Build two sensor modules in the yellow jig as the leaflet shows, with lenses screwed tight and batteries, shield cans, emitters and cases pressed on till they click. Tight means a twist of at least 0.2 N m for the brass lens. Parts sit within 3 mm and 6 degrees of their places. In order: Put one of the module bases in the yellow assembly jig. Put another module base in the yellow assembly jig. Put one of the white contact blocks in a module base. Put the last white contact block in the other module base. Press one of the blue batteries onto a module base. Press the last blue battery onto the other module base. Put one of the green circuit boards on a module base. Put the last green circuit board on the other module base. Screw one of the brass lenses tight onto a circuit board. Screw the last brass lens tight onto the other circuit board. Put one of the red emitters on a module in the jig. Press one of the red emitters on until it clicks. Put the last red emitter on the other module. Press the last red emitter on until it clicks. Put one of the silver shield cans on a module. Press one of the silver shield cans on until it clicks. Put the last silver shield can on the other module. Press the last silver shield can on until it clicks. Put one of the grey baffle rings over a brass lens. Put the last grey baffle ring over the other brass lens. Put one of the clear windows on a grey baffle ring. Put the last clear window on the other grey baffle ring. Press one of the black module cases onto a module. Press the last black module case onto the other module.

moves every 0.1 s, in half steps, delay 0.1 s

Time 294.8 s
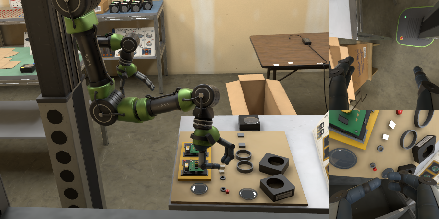C527 R536686508543589488582467547011t500485629i512514630m488514630e444646549 L458683660533594496406534511126t500575645i512426647m488426647e372612670

R521554456509478560500
R519558463515488558500
R514552473515496548500
R509538482511500535500
R502524490505502522500
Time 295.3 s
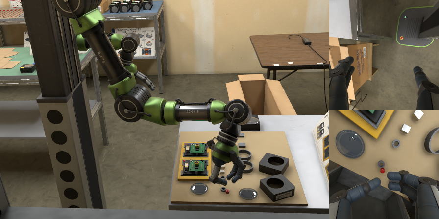C527 R539697501507600498582495556011t500485629i512514630m488514630e466639541 L459683660533594496406534511126t500575645i512426647m488426647e372612670

R499512496
R497506500
hold
hold
hold
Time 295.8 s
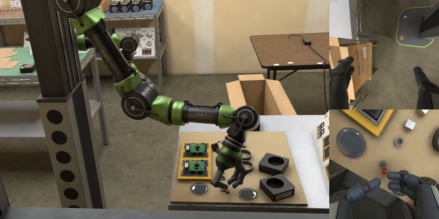C527 R539699500500600500583500556011t500485629i512514630m488514630e472636538 L459683660533594496406534511126t500575645i512426647m488426647e372612670

hold
hold
hold
R497498503
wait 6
R498506501501500502500
R498512501
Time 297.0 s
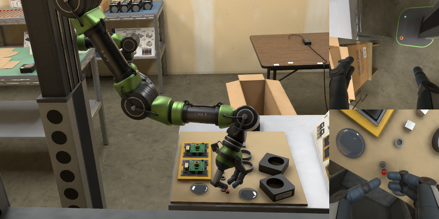C527 R539700500500600500583500556011t500485629i512514630m488514630e472636538 L459683660533594496406534511126t500575645i512426647m488426647e372612670

R500520500
R500526500
R498526501
R498522501
R498516501
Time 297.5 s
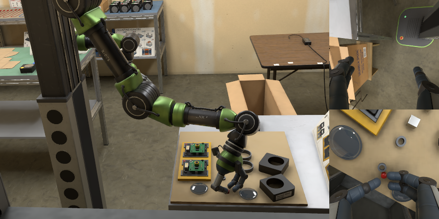C527 R539704500500600500583500556011t500485629i512514630m488514630e473636538 L459683660533594496406534511126t500575645i512426647m488426647e372612670

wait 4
R497500500
R497502500
hold
R498504501t500499501
R498502501t500504501i500496500m500495500
hold
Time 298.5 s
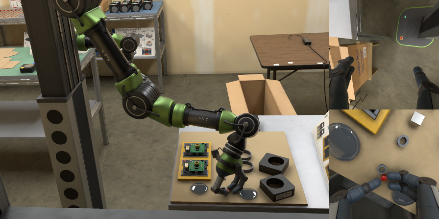C527 R539706500500600500583500556010t500486629i512513630m488513630e474636538 L458683660533594496406534511126t500575645i512426647m488426647e372612670

Ri500495500
Rt500499500i500500501m500495500
Rt500499500i500501500m500495500
R501502502m500495500
Rt500502500i500498499m500501500
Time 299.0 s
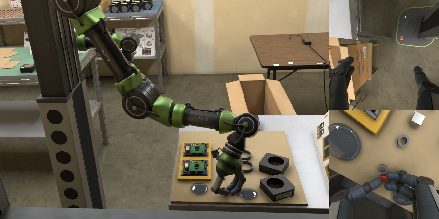C527 R539706500500600500583500556005t500487629i512512631m488506631e474636538 L459683660533594496406534511126t500575645i512426647m488426647e372612670

hold
hold
hold
R500492503
R498484507502496499500
